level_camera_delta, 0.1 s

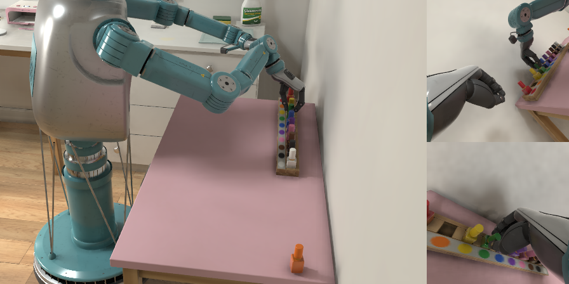R 278 735 1492, 2 100 -1, 90 -2 -43, 10, tips 15 33 124, 21 60 125, 5 55 125. L 234 696 1762, 51 71 -49, -51 71 49, 0, tips 14 -43 124, 21 -53 125, 4 -49 125. Base. Camera 1560, 1 51 86, 100 -3 0

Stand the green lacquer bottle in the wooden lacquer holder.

R500500500500500500503t500498500i500502500m500502500 Lt499498499i500502499m500501500 B500500500
